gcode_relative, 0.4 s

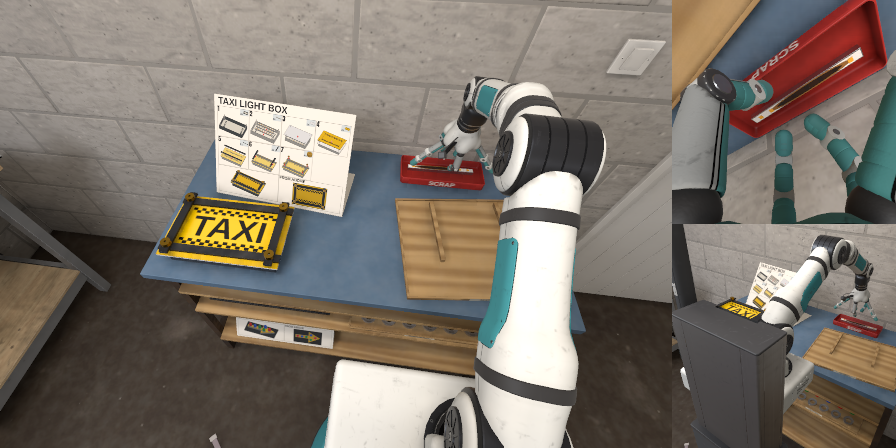R 799 -40 131, 23 1 -97, 97 0 23, 41, tips 0 -29 146, 112 -36 129, 16 23 146, -16 22 146, -112 -37 130. Base. Head 8 53. Camera 18 197 796, 59 8 -80, 14 -99 0

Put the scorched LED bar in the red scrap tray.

G91 G1 X-100.1 Y4.2 Z31.6 A-0.3 B7.1 C0.4 S75.5
M100 (thumb) 0.0 -13.9 0.0
M100 (middle) 8.4 11.8 -0.1
M100 (ring) -8.5 11.7 -0.1
